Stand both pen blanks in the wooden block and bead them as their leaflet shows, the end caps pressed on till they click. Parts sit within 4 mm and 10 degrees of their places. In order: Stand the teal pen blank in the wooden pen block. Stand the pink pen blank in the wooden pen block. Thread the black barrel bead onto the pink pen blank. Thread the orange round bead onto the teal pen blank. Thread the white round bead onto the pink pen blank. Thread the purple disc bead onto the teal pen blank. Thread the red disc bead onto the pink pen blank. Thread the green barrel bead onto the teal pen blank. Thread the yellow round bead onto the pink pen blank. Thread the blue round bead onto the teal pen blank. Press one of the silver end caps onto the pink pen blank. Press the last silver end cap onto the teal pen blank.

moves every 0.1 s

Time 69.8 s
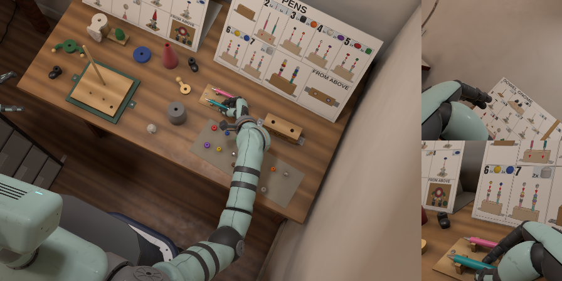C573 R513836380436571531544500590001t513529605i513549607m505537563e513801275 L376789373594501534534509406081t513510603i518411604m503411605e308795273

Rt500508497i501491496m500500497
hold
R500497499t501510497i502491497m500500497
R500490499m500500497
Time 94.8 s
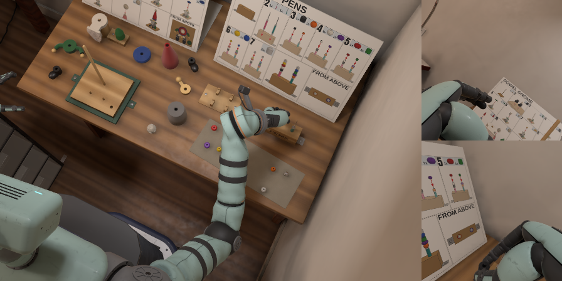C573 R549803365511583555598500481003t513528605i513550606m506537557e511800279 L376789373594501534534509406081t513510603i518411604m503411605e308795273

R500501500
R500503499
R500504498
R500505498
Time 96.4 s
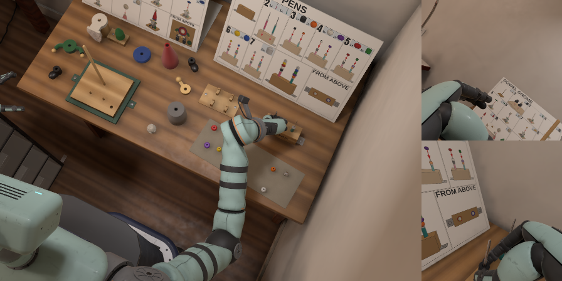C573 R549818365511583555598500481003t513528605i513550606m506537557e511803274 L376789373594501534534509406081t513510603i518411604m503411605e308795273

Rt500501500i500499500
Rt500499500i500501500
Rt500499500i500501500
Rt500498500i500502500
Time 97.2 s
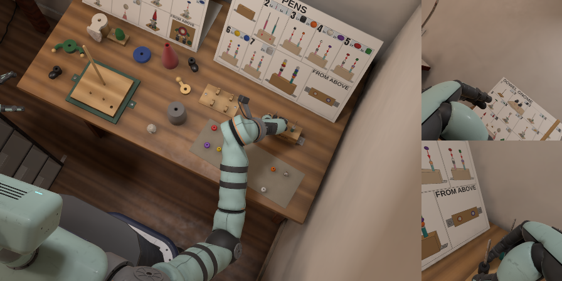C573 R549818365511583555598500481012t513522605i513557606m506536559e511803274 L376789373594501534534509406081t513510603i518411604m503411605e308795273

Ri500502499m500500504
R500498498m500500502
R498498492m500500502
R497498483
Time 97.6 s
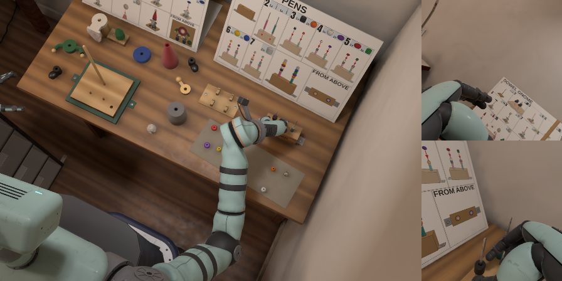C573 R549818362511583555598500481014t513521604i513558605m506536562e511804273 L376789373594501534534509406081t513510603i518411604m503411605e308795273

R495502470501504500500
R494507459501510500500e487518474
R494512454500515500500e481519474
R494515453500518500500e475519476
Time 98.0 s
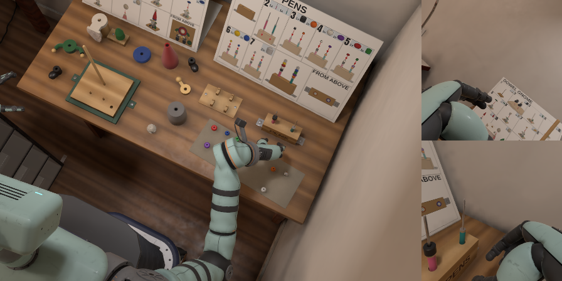C573 R547822345519582554594500465014t513520604i513558605m506536562e506811262 L376789373594501534534509406081t513510603i518411604m503411605e308795273

R494517453500519499500e473517477
R495516457500518499500t500501500e475514480
R497512467500513500500
R498507479499509500500
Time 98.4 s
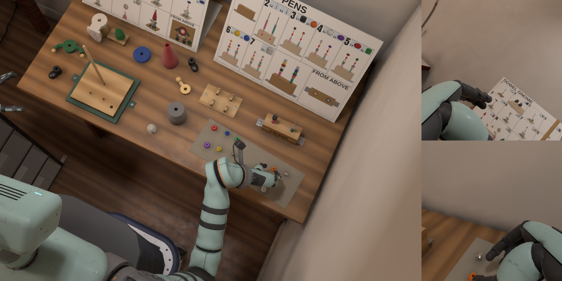C573 R545828328531582548584500446013t513521604i513558605m506536562e496817252 L376789373594501534534509406081t513510603i518411604m503411605e308795273

R499503489
hold
R500499499
hold
R500499500
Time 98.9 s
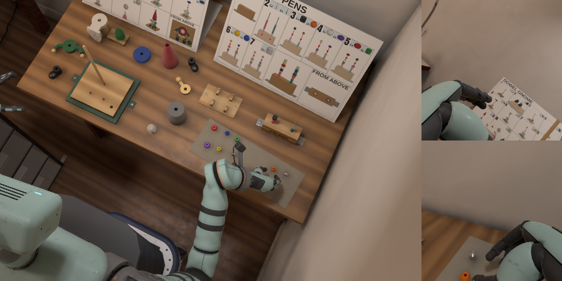C573 R545828327533582547582500443013t513521604i513558605m506536562e494818252 L376789373594501534534509406081t513510603i518411604m503411605e308795273

R502503502
R504508505
R506513509
R508517510
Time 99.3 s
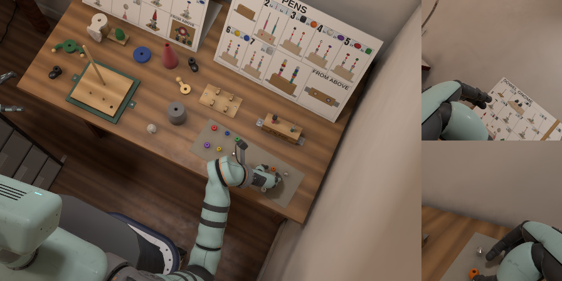C573 R547834330533582547582499443013t513521604i513558605m506536562e495817253 L376789373594501534534509406081t513510603i518411604m503411605e308795273

R506515507e501499505
R503510504e496501504
R501504501
hold
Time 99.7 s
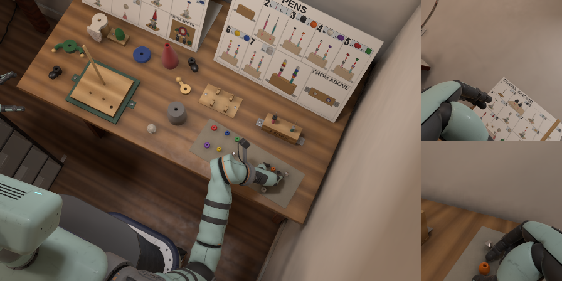C573 R549838332533582547582500443013t513521604i513558605m506536562e495817255 L376789373594501534534509406081t513510603i518411604m503411605e308795273

hold
Rt499504500i500496500
hold
Ri500496500
Rt500503500i500496500
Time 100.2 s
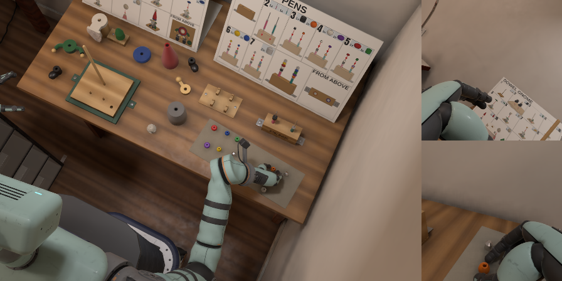C573 R549838332533582547582500443008t513525604i513555605m506536562e495817254 L376789373594501534534509406081t513510603i518411604m503411605e308795273

Rt500503500i500496500
Rt500503500i500496500
Rt500503500i501495500
Rt500500501i500498500
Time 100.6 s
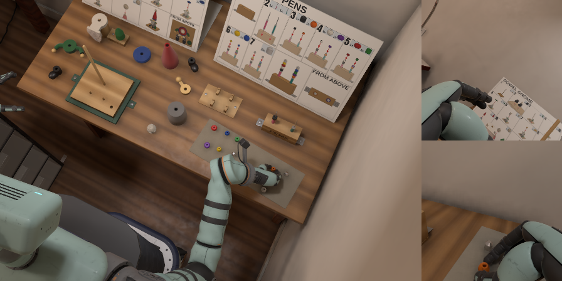C573 R549838332533582547582500443004t513527604i513551606m506536562e495817254 L376789373594501534534509406081t513510603i518411604m503411605e308795273

Rt500503499i501496499m500500499
Rt501505498i501495498m500500497
R500496500t500508498i501493498
R500490500m500500497
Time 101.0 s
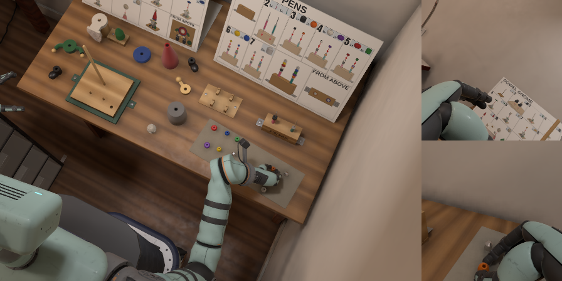C573 R549837332533582547582500443003t513528604i514549605m506537560e495817255 L376789373594501534534509406081t513510603i518411604m503411605e308795273

R502480502500499500500m500500497
R506470508500496500500t501507498
R510465515500493500500i501493498m500500497e514492515
R513463521501491500500e521487518
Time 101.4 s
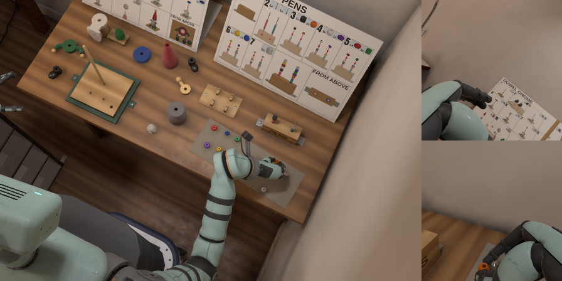C573 R551826336530582549586500448002t513528604i513550606m506537557e498815259 L376789373594501534534509406081t513510603i518411604m503411605e308795273

R515463524501490500500m500500498e523484520
R516462525500489500500e523482521
R516463524500489500500e522481521
R515465523501490500500e520481519
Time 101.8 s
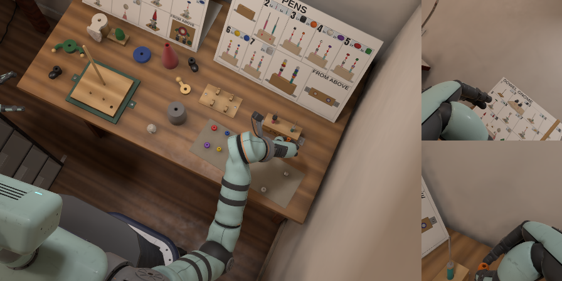C573 R558811348521582553593500463002t513528604i513550606m506537555e507807269 L376789373594501534534509406081t513510603i518411604m503411605e308795273

R511471518501492500500m500501499e516484515
R507480511500495500500
R504488505500497499500
R502495501
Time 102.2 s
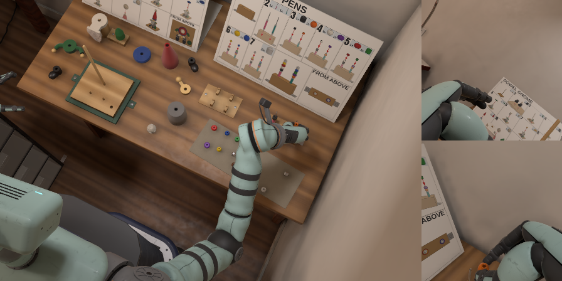C573 R561802354517582554596500471003t513528604i513550606m506538555e512802274 L376789373594501534534509406081t513510603i518411604m503411605e308795273

R500498500
hold
hold
R501500504
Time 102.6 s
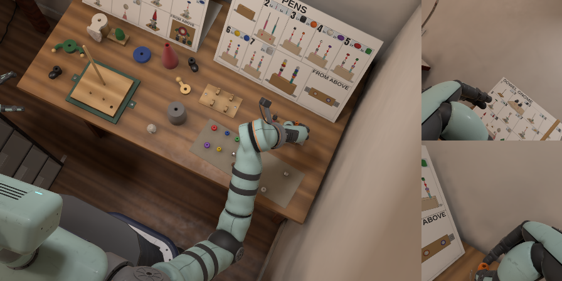C573 R561802354517582554596499471003t513528604i513550606m506538554e513802274 L376789373594501534534509406081t513510603i518411604m503411605e308795273

R503501508
R503501508
R502501506
R501501503
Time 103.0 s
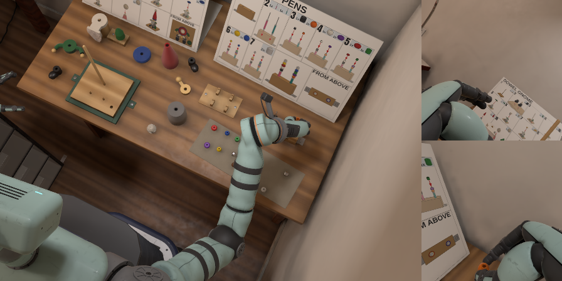C573 R563803358517582554596499471003t513528604i513550606m506538554e513800276 L376789373594501534534509406081t513510603i518411604m503411605e308795273

R500501500
R500502499
R500503499
R500505499
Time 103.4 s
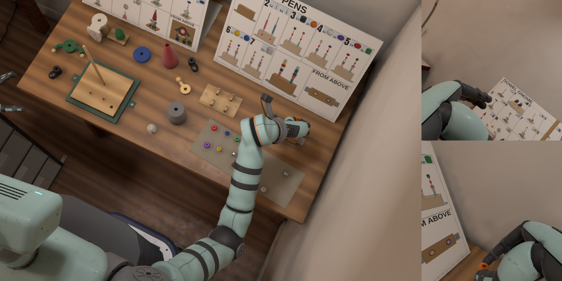C573 R563805358517582554596499471003t513528604i513550606m506538554e513800276 L376789373594501534534509406081t513510603i518411604m503411605e308795273

R500507499
R499509499
R499512499
R500516499e502502493
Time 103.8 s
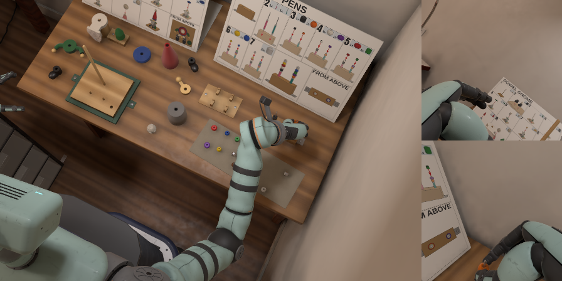C573 R562810358517582554596499471003t513528604i513550606m506538554e513802274 L376789373594501534534509406081t513510603i518411604m503411605e308795273

R500518499
R500516499
R500512499
R500507499
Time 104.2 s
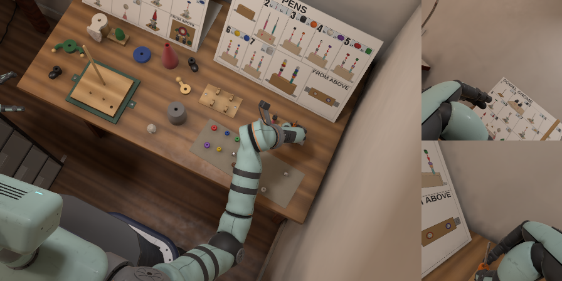C573 R563817358517582554596499471003t513528604i513550606m506538554e513803272 L376789373594501534534509406081t513510603i518411604m503411605e308795273

R500503499
hold
hold
Rt502505499i501495499
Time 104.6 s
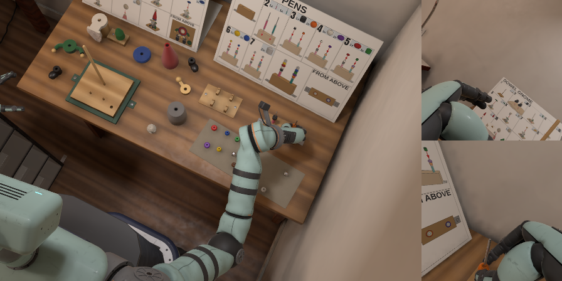C573 R563818358517582554596499471003t513528604i513550606m506538554e513803272 L376789373594501534534509406081t513510603i518411604m503411605e308795273

Rt500502500i500498500
Rt500499500i500501500
hold
Rt500498499i500502499
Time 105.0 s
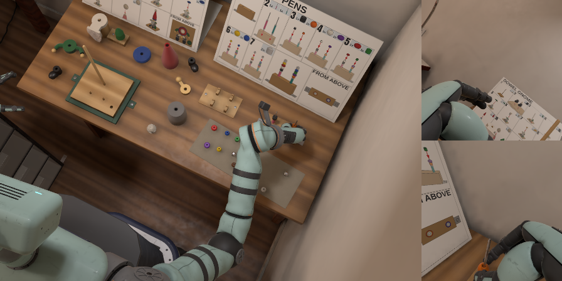C573 R563818358517582554596499471005t513527605i513551606m506538554e513803272 L376789373594501534534509406081t513510603i518411604m503411605e308795273

Rt500498500i500503500
Rt500494500i500507500m500500501
Rm500498503
Rt500496500m500499503
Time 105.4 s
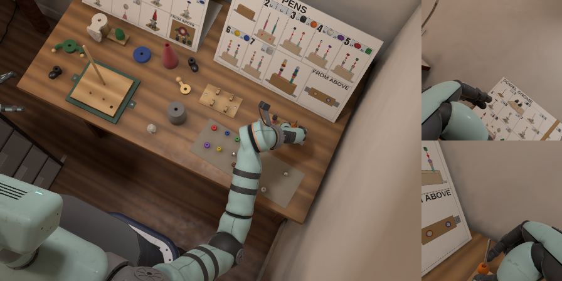C573 R563818358517582554596499471012t513522604i513557606m506537556e513803272 L376789373594501534534509406081t513510603i518411604m503411605e308795273

Rm499500505
R499498498m499500505
R497498492
R494498483m500500502
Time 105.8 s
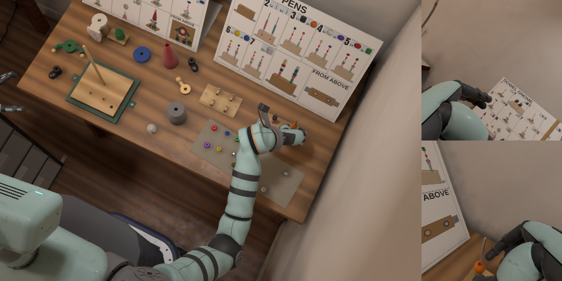C573 R562818356517582554596499471014t513521604i513558606m505536561e512804271 L376789373594501534534509406081t513510603i518411604m503411605e308795273

R488501470m500500501e493514475
R482504460500502501500e488518467
R478508455499503501500e482520464
R476511453499503500500e478519462
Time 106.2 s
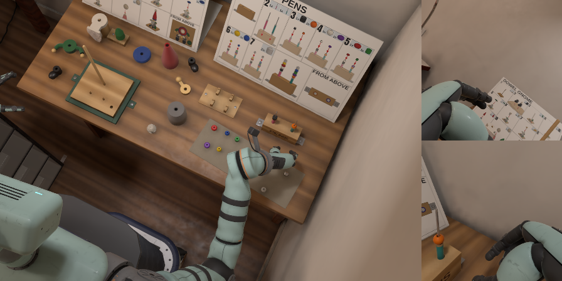C573 R554820338518582554595500469014t513521604i513558606m505536562e507811257 L376789373594501534534509406081t513510603i518411604m503411605e308795273

R475513453499503500500e476517460
R475513454498503501500e475513459
R475513455498503501500e475509460
R477511458499503500500e477506461
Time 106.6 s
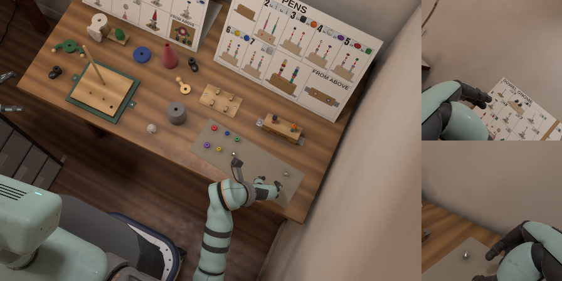C573 R543826318520583552594500465014t513521604i513558606m505536562e497817239 L376789373594501534534509406081t513510603i518411604m503411605e308795273

R482508468499503500500e482503471
R489505480
R495503490
hold
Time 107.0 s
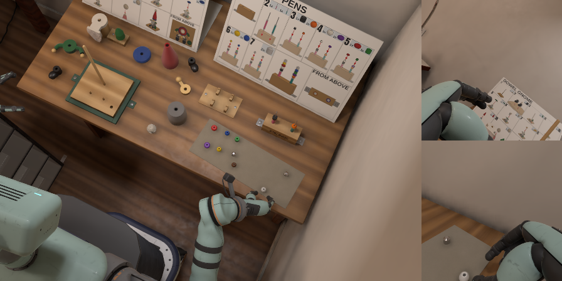C573 R539828311521584551593499463014t513521604i513558606m505536562e491818229 L376789373594501534534509406081t513510603i518411604m503411605e308795273

hold
hold
hold
R501503503
R503508507
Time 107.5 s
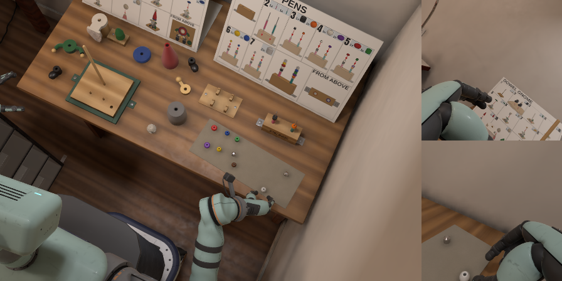C573 R539829311521584551593499463014t513521604i513558606m505536562e491818230 L376789373594501534534509406081t513510603i518411604m503411605e308795273

R504514511
R505518512
R504515509
R502510505e506499502
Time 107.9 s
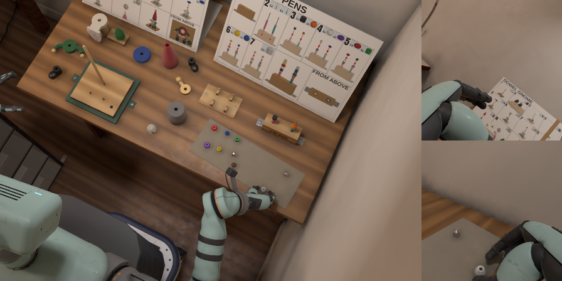C573 R541836316521584550593499462014t513521604i513558606m505536562e493818232 L376789373594501534534509406081t513510603i518411604m503411605e308795273

R501504502
hold
R500499499
hold
Rt500502500i500496500
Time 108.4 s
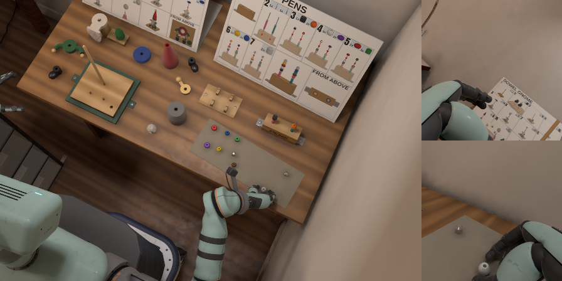C573 R542838317521584551593500463014t513521604i513558606m505536562e494817232 L376789373594501534534509406081t513510603i518411604m503411605e308795273

Rt500504500i500494500
Ri500494500
Rt499504500i500494499
Rt499504500i500493500
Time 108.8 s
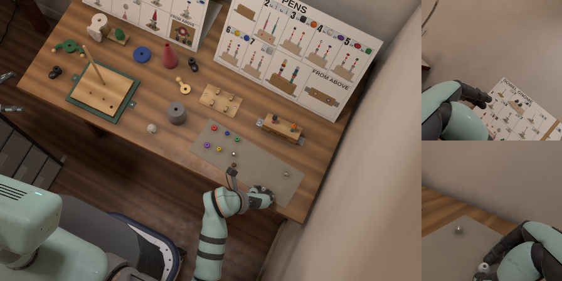C573 R542838317521584551593500463006t513525604i513551605m505536562e494817232 L376789373594501534534509406081t513510603i518411604m503411605e308795273

Rt499504500
Rt499502500i500498500
Rt500504499i501496498
R500498500t500507498i501493497m500500498
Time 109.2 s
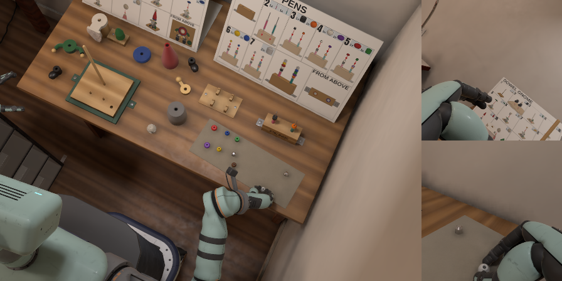C573 R541838317521584551593500463004t513526605i513549606m505536562e494817232 L376789373594501534534509406081t513510603i518411604m503411605e308795273

R500492500m500500497
R500485501t500508498i501492498
R502477510500499500500t501508498m500500497
R504471521500497500500e508499527
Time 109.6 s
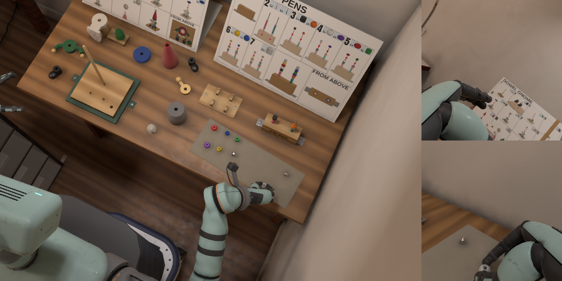C573 R542830320520584551593500464003t513527604i513548606m505537559e494818236 L376789373594501534534509406081t513510603i518411604m503411605e308795273

R506470531500496500500m500500497e513496535
R507470538500495500500e514494540
R507470540500494500500i501496499m500500497e514492542
R507470540501494500500e514489541
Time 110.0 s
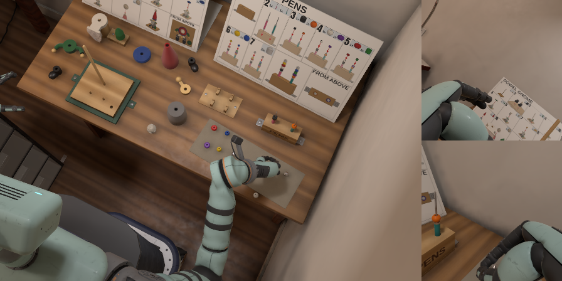C573 R545818337516584552596500471000t513532603i514542604m505537555e500815253 L376789373594501534534509406081t513510603i518411604m503411605e308795273

R505475531501496500500t499500501i500500501m500500506e511489532
R502487514t499501501
hold
Rt500503501i500499500
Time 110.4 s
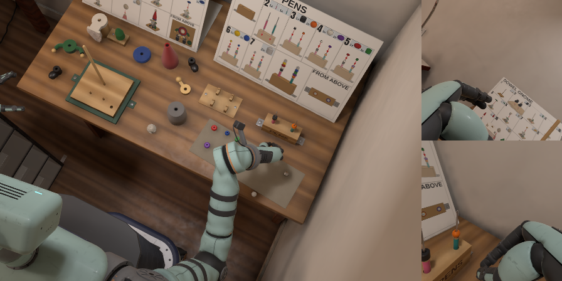C573 R546813343514584553596500474000t513532604i514543605m505536562e502812262 L376789373594501534534509406081t513510603i518411604m503411605e308795273

R500499499500500500500t500504500m500500501
Rt500502500
Rt500502499i500498499
R500498499t500495501i499506502
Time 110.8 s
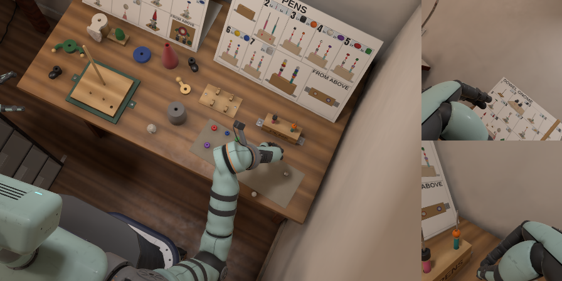C573 R546814343514584552596500474000t513533605i514543605m505536562e502812262 L376789373594501534534509406081t513510603i518411604m503411605e308795273

Rt500482503i499520503
Rt500471502i497538500
Rt501467499i500538497
Rt501475497
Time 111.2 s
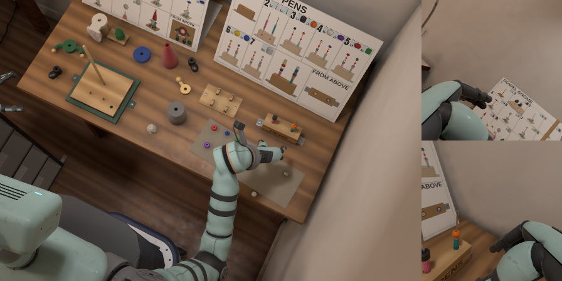C573 R546813343514584553596500474041t513504607i512579607m505536562e502812262 L376789373594501534534509406081t513510603i518411604m503411605e308795273

Rt500481496i501513497
Ri500507498
hold
hold
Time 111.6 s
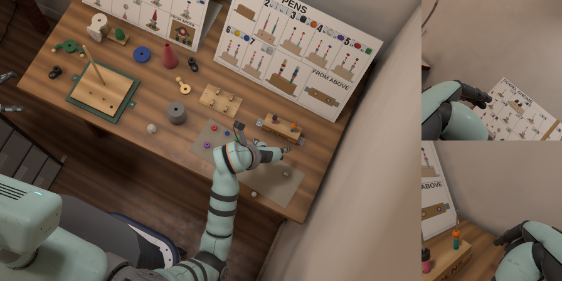C573 R546813343514584553596500474059t513490603i513588604m505536562e502812262 L376789373594501534534509406081t513510603i518411604m503411605e308795273

R499500497498498499500t500505501i500496501
R498501495494496498500t500509499i500490498
R497502493491494497500t500512495i500489495
R496504491488492497500t500513489i500488488
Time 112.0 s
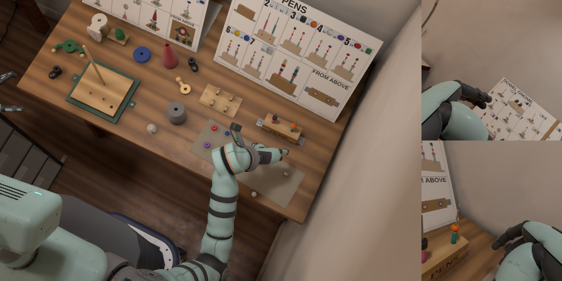C573 R545815341514588544598494481043t513501602i513577602m505536562e503812261 L376789373594501534534509406081t513510603i518411604m503411605e308795273

R495505489486491496500t500511487i500489488
R494506489485490495500t500511491i500490492
R494506489484490495500t501511495i501490497
R495506489484490496500i501494499e508497493
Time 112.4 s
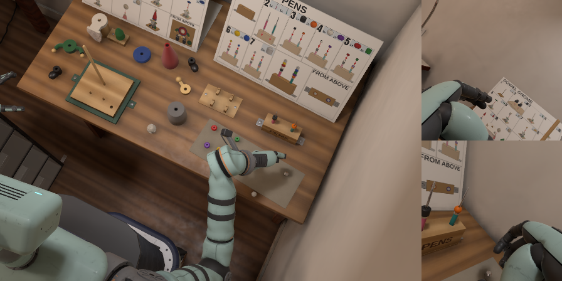C573 R542818336516596525599484498023t513515591i513563592m505536562e505812258 L376789373594501534534509406081t513510603i518411604m503411605e308795273

R495506489485490496500t500503499i500497499m500500499
R494506489485490495500t499499500i500498500m500501500
R494506489484490495500t500501500i500497500m500500501
R494506489484490496500m500500501
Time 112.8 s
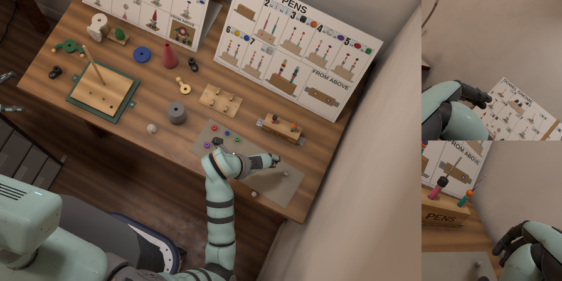C573 R540822331521598505596478518019t513517591i514560591m505537563e508811255 L376789373594501534534509406081t513510603i518411604m503411605e308795273

R494506489484489496500t501503500
R494507489485489496500t500501500i500498500m500500499
R494507489485490496500t500501500i500500501
R494506489484490495500i500499500
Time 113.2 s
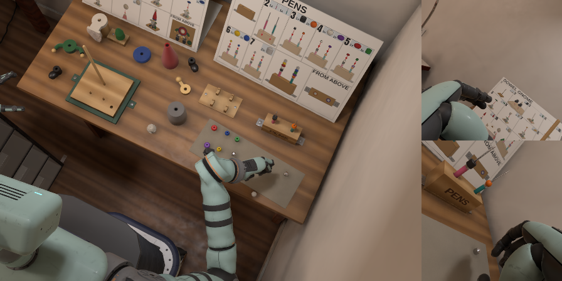C573 R538825325529595485590479539016t514519591i514559592m505537562e510810252 L376789373594501534534509406081t513510603i518411604m503411605e308795273

R493507489484490495500t500501500i500501500e507496494
R493507488485490495500m500500501
R494507488485490496500
R494507489485490496500
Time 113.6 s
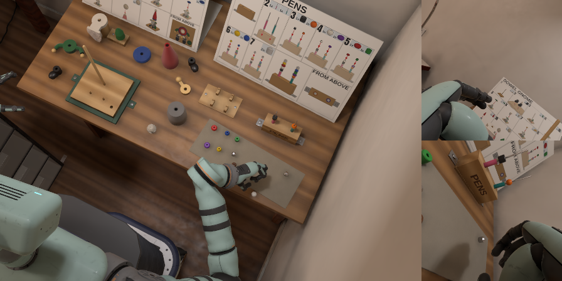C573 R535829320540587469581483557016t514520591i514559592m505537563e512809249 L376789373594501534534509406081t513510603i518411604m503411605e308795273

R494507489485491496500
R494506490486492496500
R495504492490493497500
R497502494493495498500
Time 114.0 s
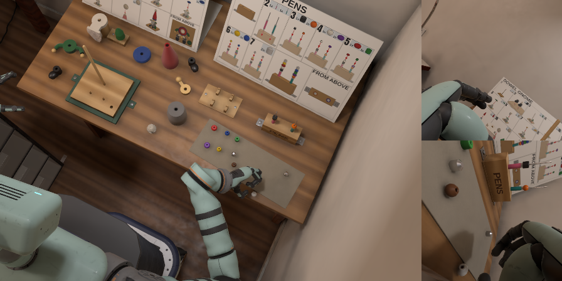C573 R533831316549577459572490568016t514520591i514559592m505537563e514808247 L376789373594501534534509406081t513510603i518411604m503411605e308795273

hold
hold
hold
R502504497500499500500
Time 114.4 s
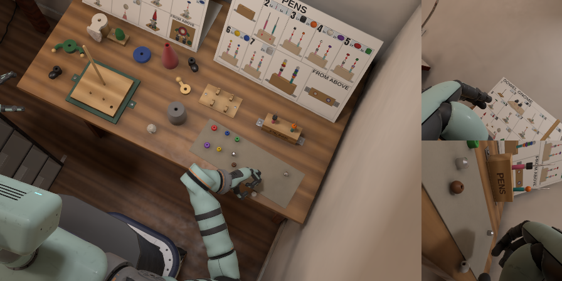C573 R533832316550576459572491569016t514520591i514559592m505537563e514808246 L376789373594501534534509406081t513510603i518411604m503411605e308795273

R505510495
R506515494500499500500e511493493
R506517494500499501500
R505514496
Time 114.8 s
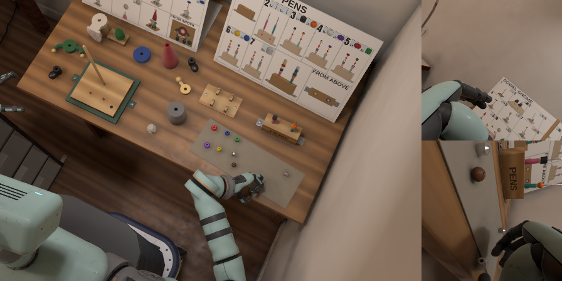C573 R536839314550576459570492570016t514520591i514559592m505537563e518805244 L376789373594501534534509406081t513510603i518411604m503411605e308795273

R502509498
hold
R499500499
hold
R500499499
Rt501503500i501497500
